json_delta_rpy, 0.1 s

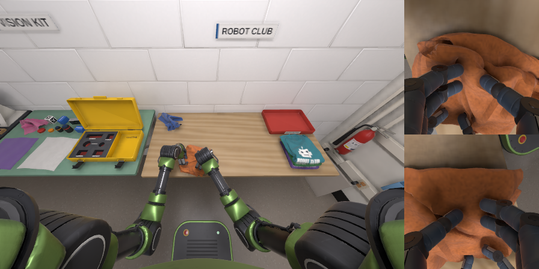R 496 16 41, 0 23 -97, -93 35 8, 20, tips 0 -19 146, 12 18 146, -12 18 146. L 527 112 42, 0 -22 -97, 100 -5 2, 19, tips 0 19 145, 12 -18 147, -12 -18 147. Base. Head 0 52. Camera 108 1 856, 61 0 -79, 0 -100 0

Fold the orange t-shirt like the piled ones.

{"left": {"position": {"x": 0.0, "y": 0.1, "z": -0.5}, "grip": 0.16}}
